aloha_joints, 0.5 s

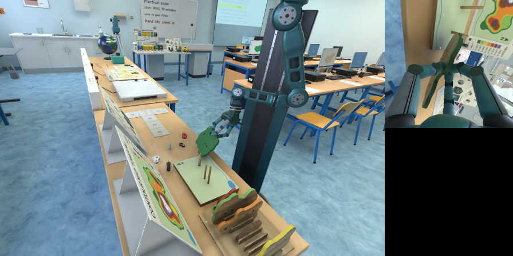R joints 75 -30 122 18 -94 -34, 249 -156 924, 71 -32 -63, 39 -56 73, 4, tips 0 -17 151, 6 4 148, -7 4 147. Torso joints 823. Base. Camera 1022 147 1407, -76 -43 -49, -53 85 7
[1.303, -0.515, 2.131, 0.318, -1.646, -0.601, 0.03, 0.000, -0.017, 0.151, 0.006, 0.004, 0.148, -0.007, 0.004, 0.147, 0.823, 0.000, 0.000, 0.000]

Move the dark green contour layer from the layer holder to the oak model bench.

[1.712, -0.551, 1.856, 0.351, -1.115, -1.067, 0.00, 0.000, 0.011, 0.133, -0.002, -0.014, 0.138, -0.002, -0.011, 0.140, 0.823, 0.000, 0.000, 0.000]
